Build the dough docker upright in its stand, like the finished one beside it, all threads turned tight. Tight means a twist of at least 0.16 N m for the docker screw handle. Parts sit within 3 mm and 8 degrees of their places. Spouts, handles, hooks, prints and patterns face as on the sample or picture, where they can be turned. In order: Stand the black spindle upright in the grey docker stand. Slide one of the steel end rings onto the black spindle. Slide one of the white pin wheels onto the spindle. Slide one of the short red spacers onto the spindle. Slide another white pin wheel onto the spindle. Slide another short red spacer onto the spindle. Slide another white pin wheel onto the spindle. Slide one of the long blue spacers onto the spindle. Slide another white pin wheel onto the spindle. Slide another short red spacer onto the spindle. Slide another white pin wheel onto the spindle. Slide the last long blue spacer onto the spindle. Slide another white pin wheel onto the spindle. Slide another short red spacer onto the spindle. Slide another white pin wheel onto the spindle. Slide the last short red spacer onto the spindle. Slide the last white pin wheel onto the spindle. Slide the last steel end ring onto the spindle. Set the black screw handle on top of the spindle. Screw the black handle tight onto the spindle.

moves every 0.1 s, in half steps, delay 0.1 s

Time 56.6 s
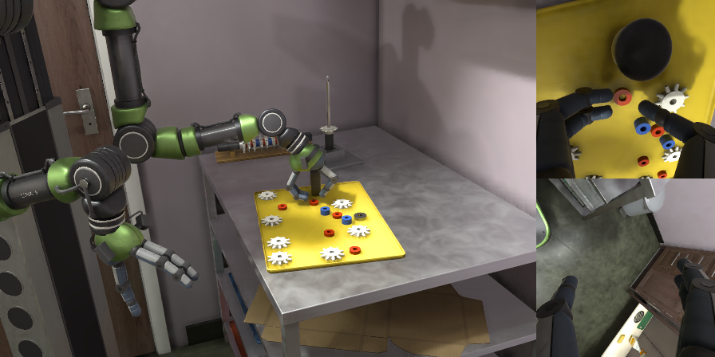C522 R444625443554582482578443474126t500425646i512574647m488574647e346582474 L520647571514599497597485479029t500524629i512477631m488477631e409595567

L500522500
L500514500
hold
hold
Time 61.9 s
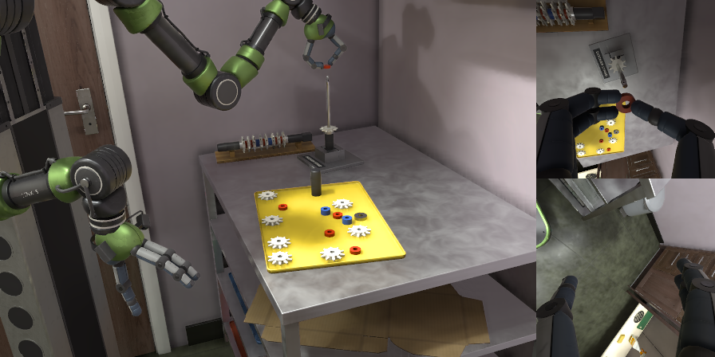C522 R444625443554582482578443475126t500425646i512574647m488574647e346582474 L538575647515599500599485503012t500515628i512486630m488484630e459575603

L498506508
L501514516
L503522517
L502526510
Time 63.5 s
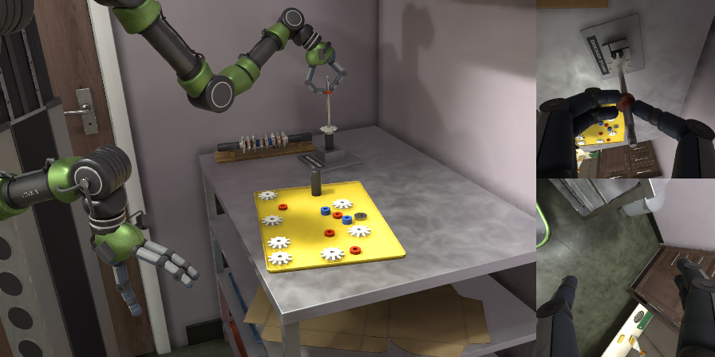C522 R444625443554582482578443475126t500425646i512574647m488574647e346582474 L538596649515596477599486506012t500515628i512486630m488485630e455577605

L497558501
L498568499
L497576496
L496582498498500499500
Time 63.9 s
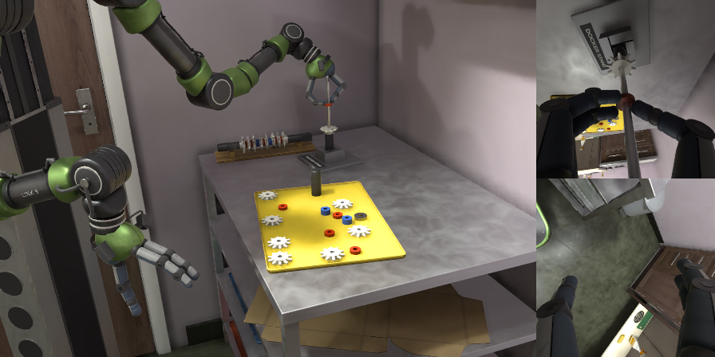C522 R444625443554582482578443475126t500425646i512574647m488574647e346582474 L538607649515592464599487508012t500515628i512487630m488485630e454577607

L496574498
L498560499
L499544497
L499532497t500495498i500503499m500505498
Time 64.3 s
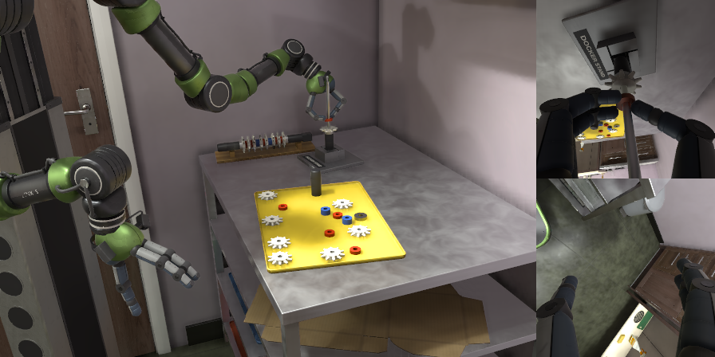C522 R444625443554582482578443475126t500425646i512574647m488574647e346582474 L538617649516592463599487508012t500515628i512487629m488485630e453577607

L497518496t500498499i500501499m500502499
L495508497t500501500i500499500m500499500
Lt500502500i500498500m500498500
Lt500504500i500496500m500496500
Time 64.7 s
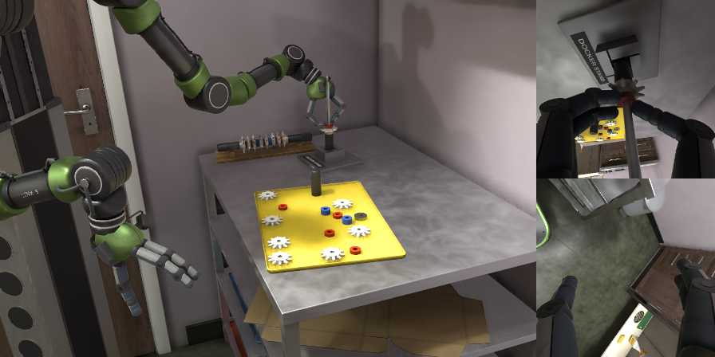C522 R444625443554582482578443475126t500425646i512574647m488574647e346582474 L538621649516592463599486508013t500516628i512486629m488484630e452578606

Lt500505500i500495500m500495500
Lt500506501i500493501m500494500
Lt500505501i500494501
L498498499t500504501
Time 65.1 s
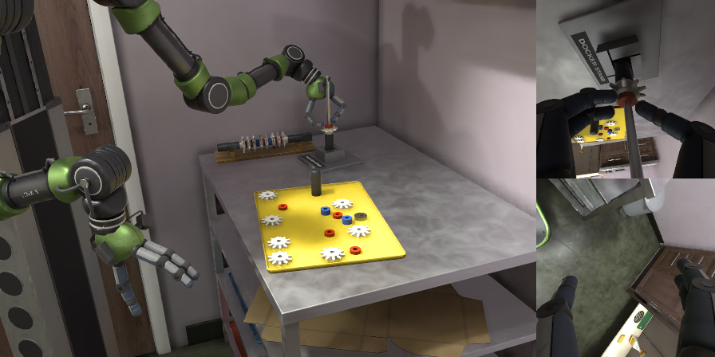C522 R444625443554582482578443475126t500425646i512574647m488574647e346582474 L538621649516592463599486508025t500522629i512480630m488478631e452578606

hold
L498496499
L497486501i500499500
L497474505t500504500i500495500m500496500
L496466525t500511502i500489502m500489502
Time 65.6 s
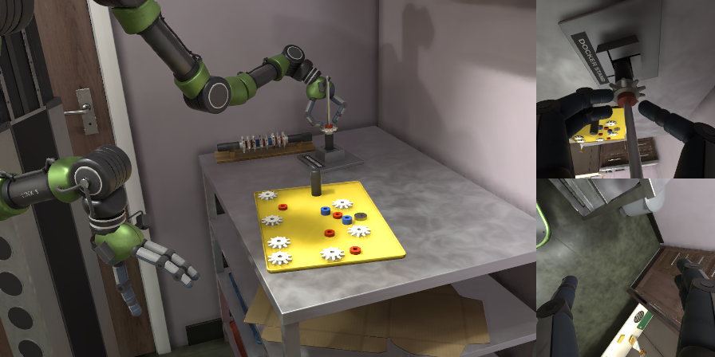C522 R444625443554582482578443475126t500425646i512574647m488574647e346582474 L538620649516592463599486508029t500524629i512478630m488477631e452578606

L497464546
L496468561
L497470563
L497472541m500499500
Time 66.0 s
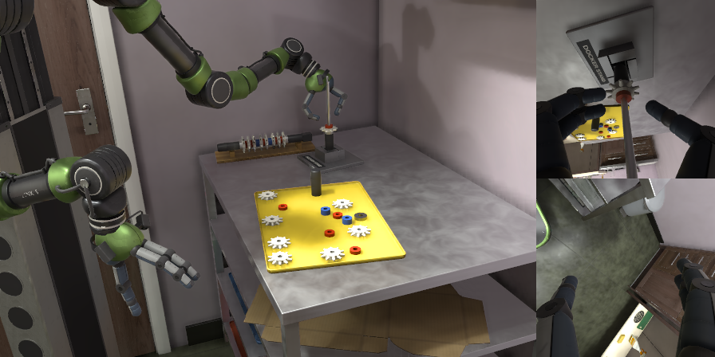C522 R444625443554582482578443475126t500425646i512574647m488574647e346582474 L538616655516592463599486508048t500534631i512468632m488468632e454575610

L498468513503502499500
L501456480506506501500
L503438454509510500500
L501420427511512501500
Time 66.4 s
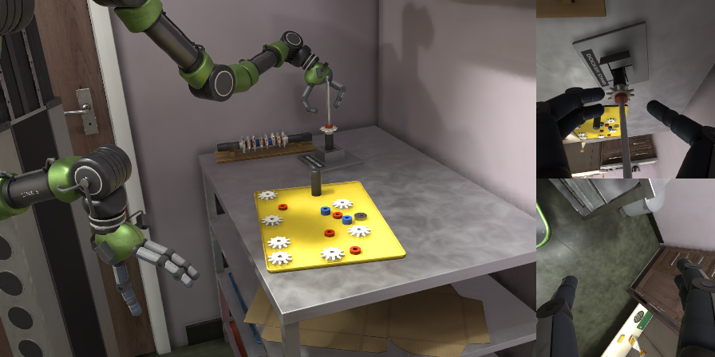C522 R444625443554582482578443475126t500425646i512574647m488574647e346582474 L538610659515592465599486506050t500534631i512467632m488467632e455573612

L499410408513516502500
L492414391513516502500
L485428378512518504500
L477452368512518504500
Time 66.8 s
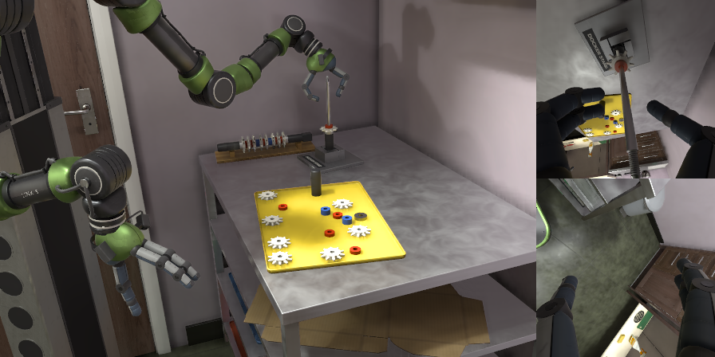C522 R444625443554582482578443475126t500425646i512574647m488574647e346582474 L538597644512595470599487497050t500534631i512467632m488467632e455577605

L472476360513518502500
L468502359513518502500
L470522359513518502500
L474540364512518504500
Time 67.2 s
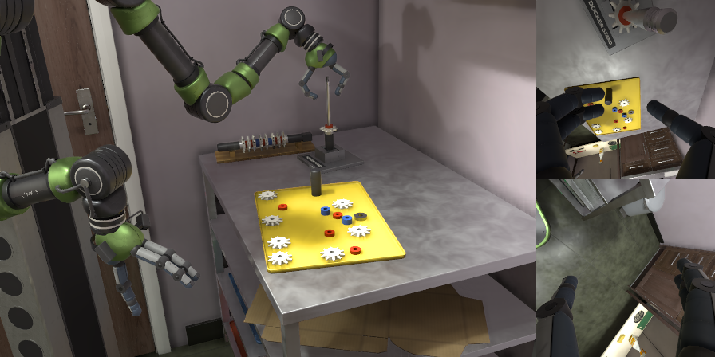C522 R444625443554582482578443475126t500425646i512574647m488574647e346582473 L534593622508597477598489487050t500534631i512467632m488467632e450584592

L478552366511518501500
L484566371511518501500
L489574376513518502500
L497582382513516502500
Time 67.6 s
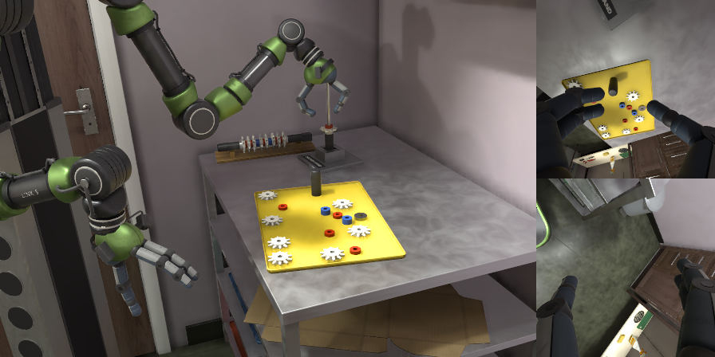C522 R444625443554582482578443475126t500425646i512574647m488574647e346582473 L531601604505598482597491478050t500534631i512467632m488467632e444589583

L503588387513516502500
L510594391513516502500
L516596396513518502500
L521602401513518502500
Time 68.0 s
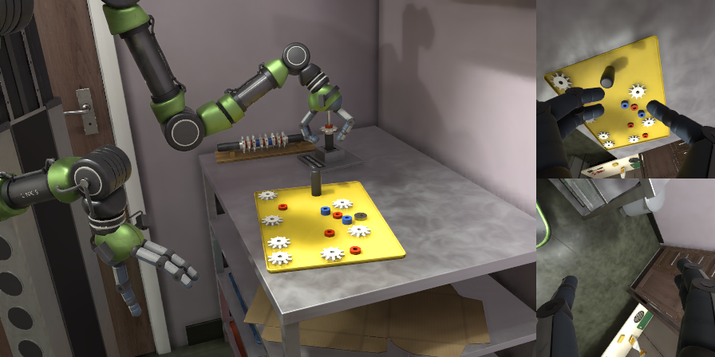C522 R444625443554582482578443474126t500425646i512574647m488574647e346582473 L532617583502599490594495467050t500534631i512467632m488467632e436592573

L525604410513518500500
L526606426512516499500
L523602446512514499500
L515582470509512500500
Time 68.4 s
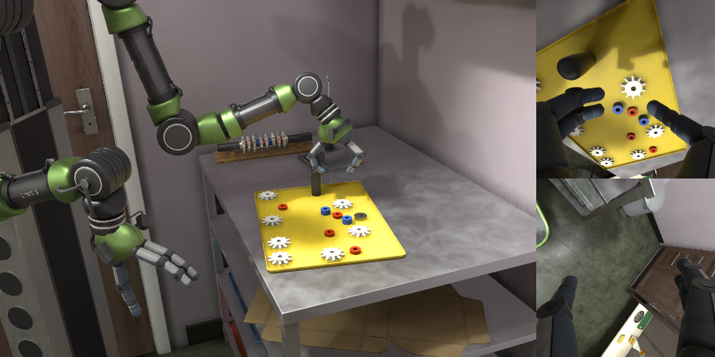C522 R444625443554582482578443474126t500425646i512574647m488574647e346582473 L536631571500600496591498459050t500534631i512467632m488467632e436592570

L506560487
L501534498
L497516501501502498500
hold
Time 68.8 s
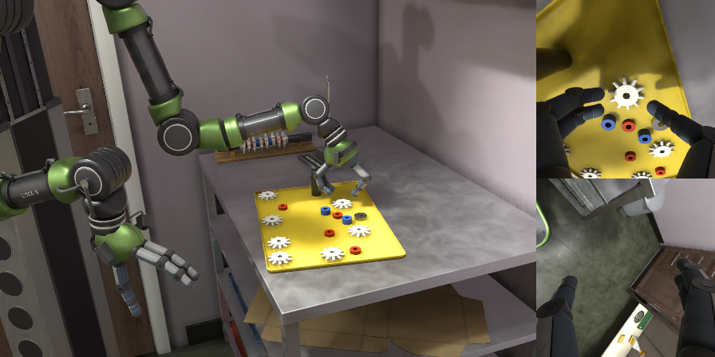C522 R444625443554582482578443474126t500425646i512574647m488574647e346582474 L538643567500600500589500454050t500534631i512467632m488467632e437592569

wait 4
L499498502
hold
hold
L499508502
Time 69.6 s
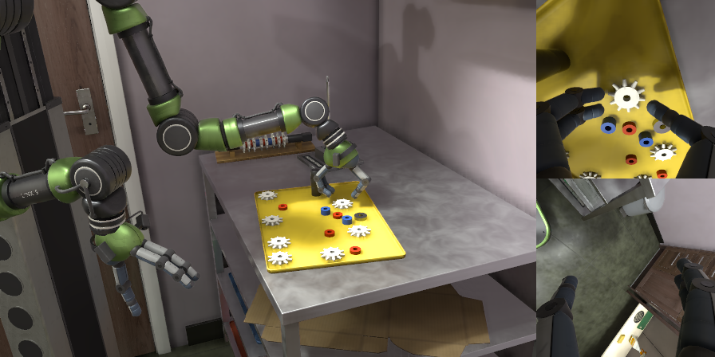C522 R444625443554582482578443474126t500425646i512574647m488574647e346582474 L538644567500600500589500454050t500534631i512467632m488467632e436592569

L501516503500498500500
L501524503
L501524503
L499524502
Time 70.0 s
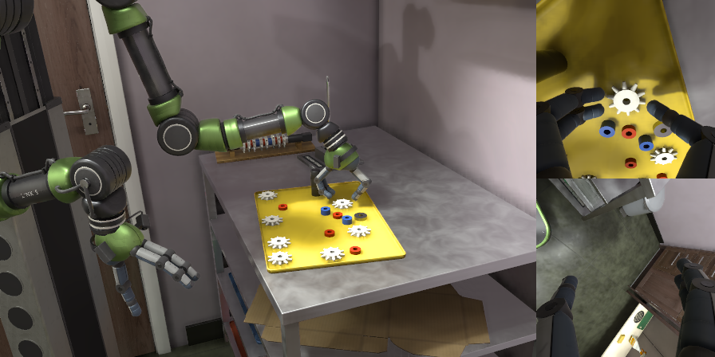C522 R444625443554582482578443474126t500425646i512574647m488574647e346582474 L538646568500600500589500454050t500534631i512467632m488467632e437592569

L497520501t500499500
L498514499t500497499i500502499m500502499
L498510499i500503498m500503498
L498506499t500489498i500511498m500511498
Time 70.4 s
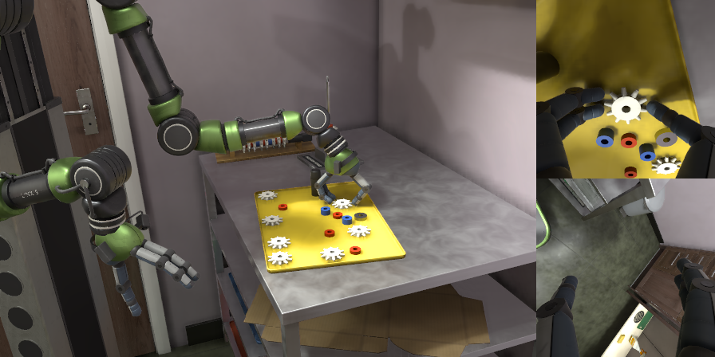C522 R444625443554582482578443474126t500425646i512574647m488574647e346582474 L538650568500600500589500454049t500534631i512467632m488467632e437592569

Lt500489499i500511499m500511499
Lt500488500i500512500m500512500
Lt500500499i500499499m500499499
Lt500499497i500500498m500499498
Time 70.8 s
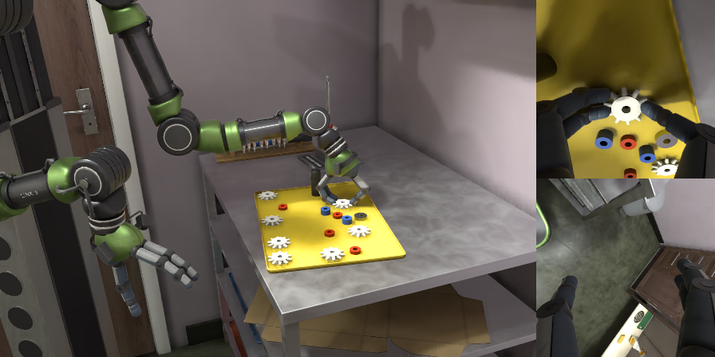C522 R444625443554582482578443474126t500425646i512574647m488574647e346582474 L539650568500600500589500454033t500526631i512475632m488476632e437592569

Lt500499497
Lt500495499i500505499m500503500
hold
hold
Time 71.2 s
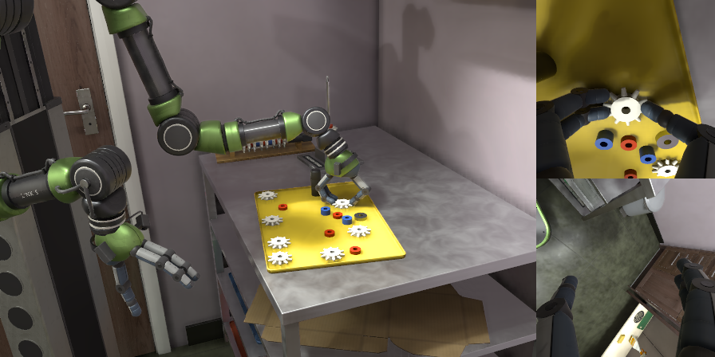C522 R444625443554582482578443474126t500425646i512574647m488574647e346582474 L539650568500600500589500454035t500526629i512474630m488475630e437592569

L497498501
L497492501
L497484501
L503474504
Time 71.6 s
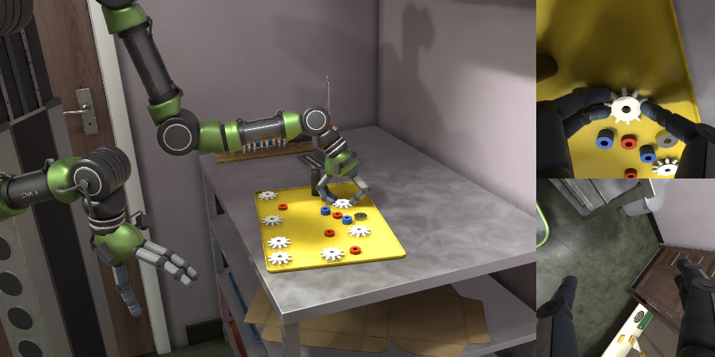C522 R444625443554582482578443474126t500425646i512574647m488574647e346582474 L538650568500600500589500454033t500525629i512475631m488476631e437592569

L508464511500498500500t500496499m500503499
L520448523500496500500
L529428539500494500500t500495498i500505499m500504499
L538412557500492500500
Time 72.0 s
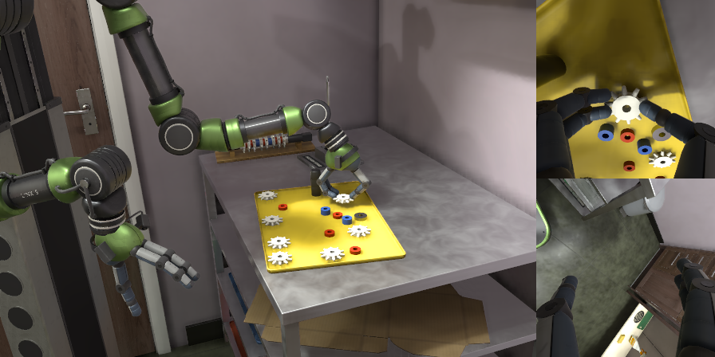C522 R444625443554582482578443474126t500425646i512574647m488574647e346582474 L540645569500600500589500455032t500525629i512475631m488476631e438592570

L540402572500490500500t500494497i500506498m500505498
L539398582500490500500
L536396590500490500500
L533398595500490500500
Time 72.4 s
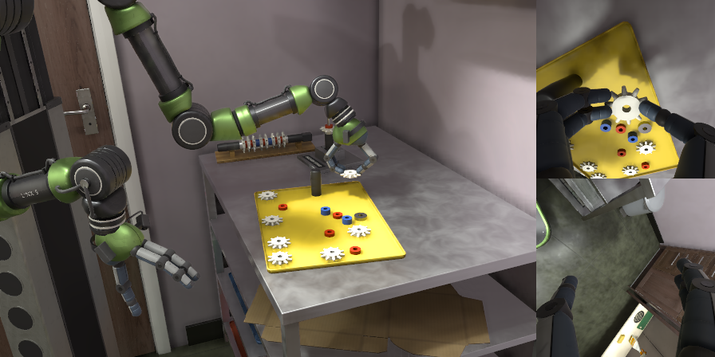C522 R444625443554582482578443474126t500425646i512574647m488574647e346582474 L547629581500600500592500460031t500524629i512475631m488477631e448588574

L529400598500490500500
L526402600502490501500
L522404603502490501500
L517406605502490501500
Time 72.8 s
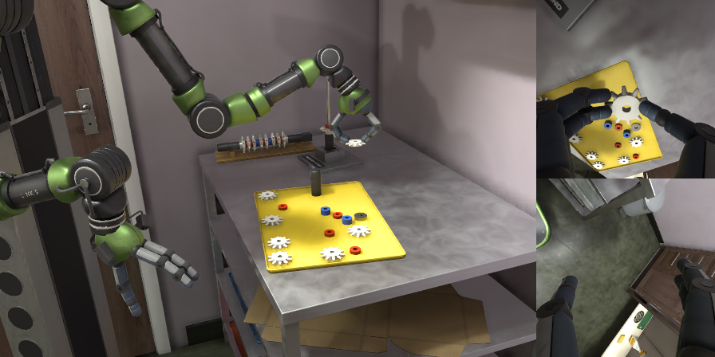C522 R444625443554582482578443475126t500425646i512574647m488574647e346582474 L551615595500600500594500465031t500524629i512475631m488477631e456585579

L511406606500490500500
L506406608500490500500
L499406609500490500500
L490410609500490500500
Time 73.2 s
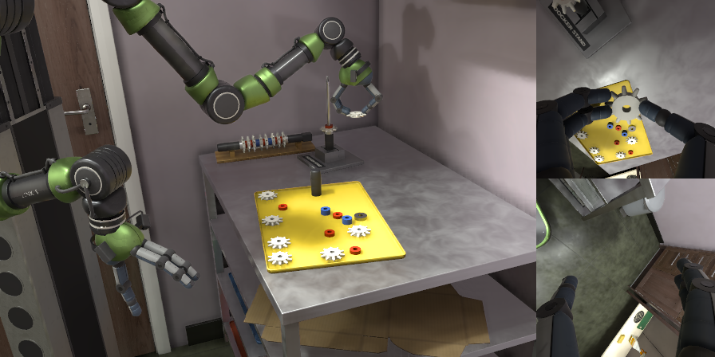C522 R444625443554582482578443475126t500425646i512574647m488574647e346582474 L554600612500600500595500470031t500524629i512475631m488477631e464578588

L481412609502490501500
L468416607502490501500
L452420604502490501500
L437430594500490500500
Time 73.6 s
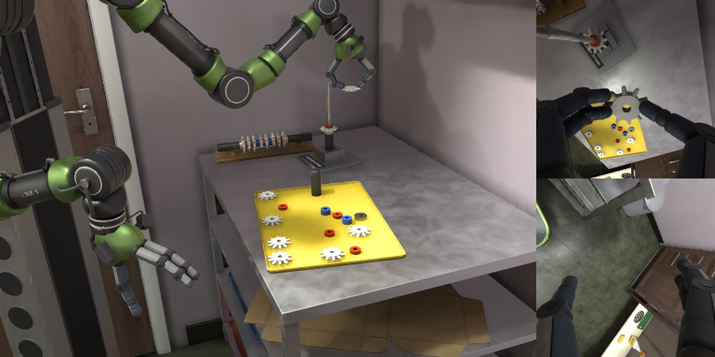C522 R444625443554582482578443475126t500425646i512574647m488574647e346582474 L551585632500600500597500476031t500524629i512475631m488477631e469570600

L422442579500490500500
L423458560500492500500
L435472539
L457484523
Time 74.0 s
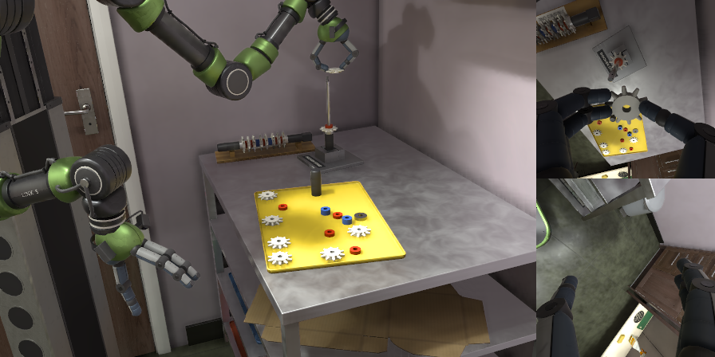C522 R444625443554582482578443475126t500425646i512574647m488574647e346582474 L541576644500600500598500481031t500524629i512475631m488477631e467569605

L477492511500498500500
hold
hold
hold
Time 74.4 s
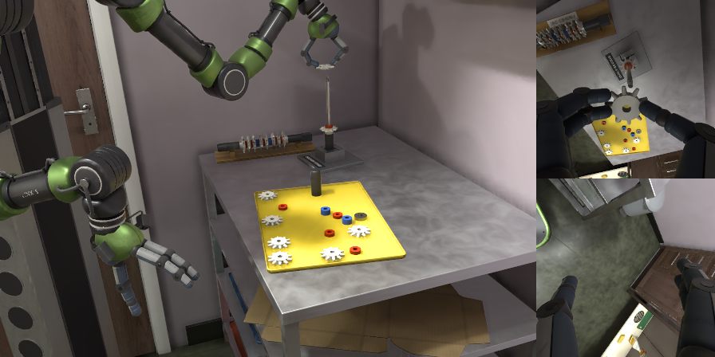C522 R444625443554582482578443475126t500425646i512574647m488574647e346582474 L536575647500600500598500482031t500524629i512475631m488477631e465570607

hold
L496496498
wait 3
L504506511500504500500
L511514523500506500500
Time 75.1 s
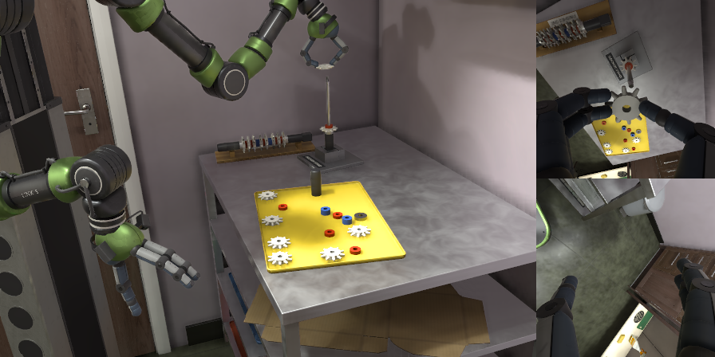C522 R444625443554582482578443475126t500425646i512574647m488574647e346582474 L536575647500600500598500482031t500524629i512475631m488477631e465570607

L511524523500508500500
L506526514
L501528503501504498500
L498526499
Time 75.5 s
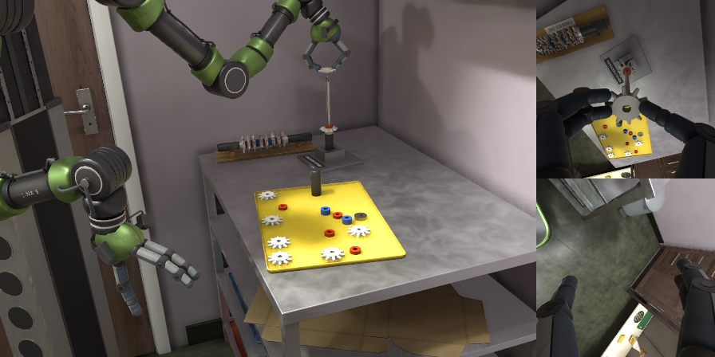C522 R444625443554582482578443475126t500425646i512574647m488574647e346582474 L538579651499600500598501479031t500524629i512475631m488477631e465569608

L497528496
L497532496
L498540499493500501500
L498548499486500502500
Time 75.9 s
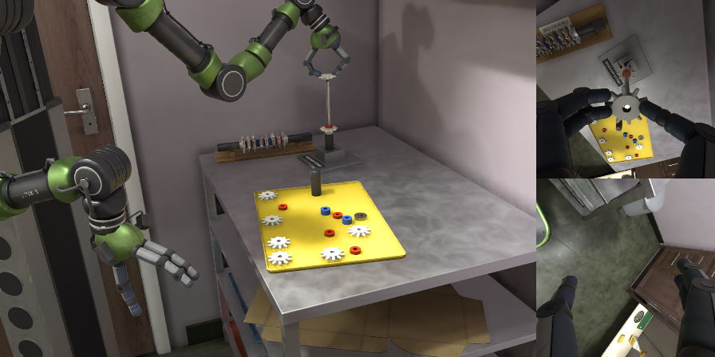C522 R444625443554582482578443474126t500425646i512574647m488574647e346582474 L538584650500600500598500478031t500524629i512475631m488477631e463571607

L497554501473500504500
L497560501462500508500
L497564501453500508500
L497568501453500510500
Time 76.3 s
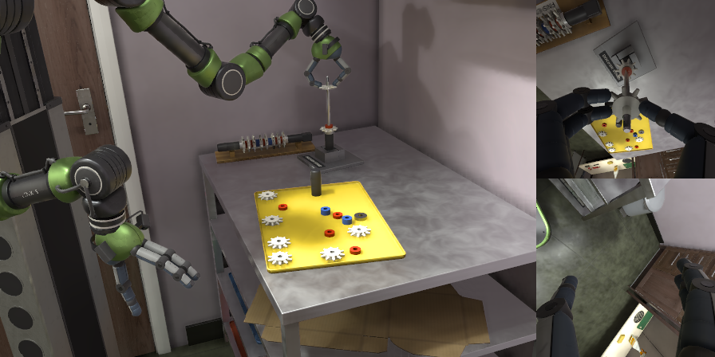C522 R444625443554582482578443475126t500425646i512574647m488574647e346582474 L538592650497599485598500478031t500524629i512475630m488477631e463570609

L497570501461500507500
L498572499473500504500
L499580497484500501500t500496499i500503500m500502498
L497590496
